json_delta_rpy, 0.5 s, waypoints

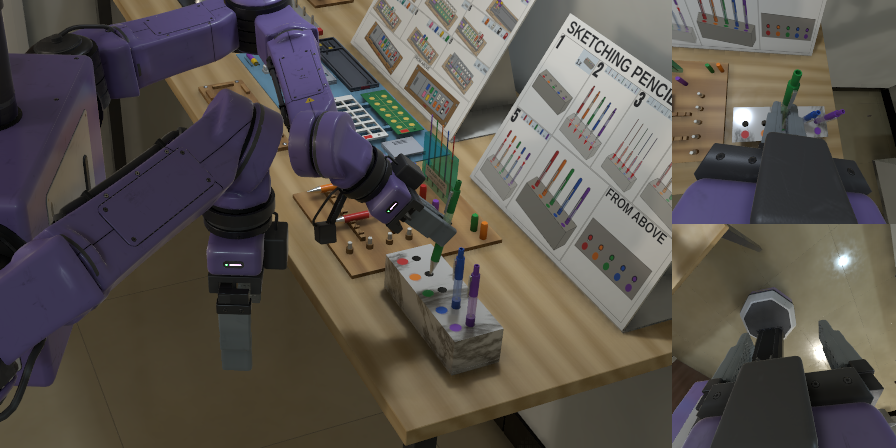R 341 -202 246, 0 0 -100, 0 -100 0, 94. L 562 121 146, 73 16 -67, 24 -97 2, 10. Base. Camera 442 -1065 953, -1 83 -56, 100 2 2

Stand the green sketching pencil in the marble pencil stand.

{"right": {"position": {"x": 0.1, "y": 0.2, "z": 0.1}}, "left": {"position": {"x": 2.4, "y": -10.3, "z": -11.5}, "rotation": {"roll": 4.3, "pitch": -10.5, "yaw": -4.4}, "grip": 0.00}, "base": {"forward": -0.1, "left": 0.0, "turn_left": 0.0}}
